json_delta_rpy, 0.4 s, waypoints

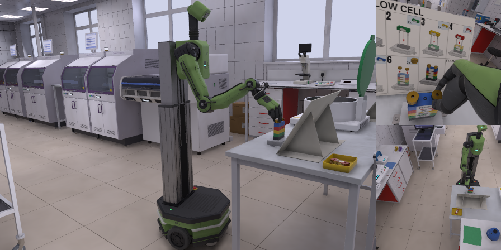R 626 -240 131, 23 27 -94, 76 -65 0, 9, tips 12 30 124, 16 63 125, 7 45 63, -10 43 56. Base. Camera 924 -1802 456, -45 87 -22, 89 46 -4

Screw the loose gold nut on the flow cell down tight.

{"arm": {"position": {"x": 0.0, "y": 0.7, "z": 11.3}, "rotation": {"roll": -6.1, "pitch": 4.6, "yaw": 7.9}, "grip": 0.17, "thumb": {"thumb_x": -0.4, "thumb_y": -5.7, "thumb_z": 0.2}, "index": {"index_x": -0.4, "index_y": 4.8, "index_z": 0.1}, "ring": {"ring_x": 0.0, "ring_y": 0.0, "ring_z": -0.1}}}
